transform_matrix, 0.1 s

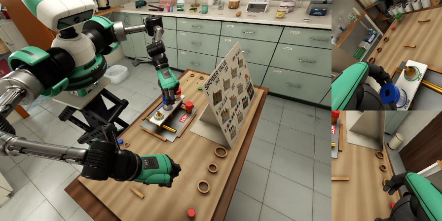R 614 -372 135, 0 0 -100, 79 62 0, 57, tips 15 11 125, 24 82 125, 6 83 126, -10 40 66, -22 39 60. L 517 -30 137, 1 -1 -100, -70 71 -2, 36, tips 13 -20 124, 25 -70 125, 6 -72 125, -10 -43 56, -22 -42 51. Base. Camera 738 -545 604, -30 66 -69, 94 34 -8
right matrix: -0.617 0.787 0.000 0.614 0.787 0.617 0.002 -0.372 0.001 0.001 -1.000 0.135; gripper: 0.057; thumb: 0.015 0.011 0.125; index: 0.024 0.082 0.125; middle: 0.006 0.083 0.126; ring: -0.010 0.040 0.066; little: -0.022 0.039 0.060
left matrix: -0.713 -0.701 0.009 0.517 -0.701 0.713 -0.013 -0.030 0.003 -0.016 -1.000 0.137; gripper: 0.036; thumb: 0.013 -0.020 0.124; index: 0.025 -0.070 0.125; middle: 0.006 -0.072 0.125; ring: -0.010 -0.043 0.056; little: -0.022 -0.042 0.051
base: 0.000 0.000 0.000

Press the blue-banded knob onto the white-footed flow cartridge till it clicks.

right matrix: -0.439 0.899 0.001 0.641 0.899 0.439 0.002 -0.412 0.001 0.002 -1.000 0.122; middle: 0.006 0.082 0.126; ring: -0.010 0.040 0.065; little: -0.021 0.039 0.060
left matrix: -0.707 -0.708 0.003 0.517 -0.708 0.707 -0.006 -0.029 0.002 -0.006 -1.000 0.134; gripper: 0.037; index: 0.025 -0.071 0.125; middle: 0.006 -0.073 0.125; ring: -0.011 -0.042 0.056; little: -0.021 -0.041 0.052
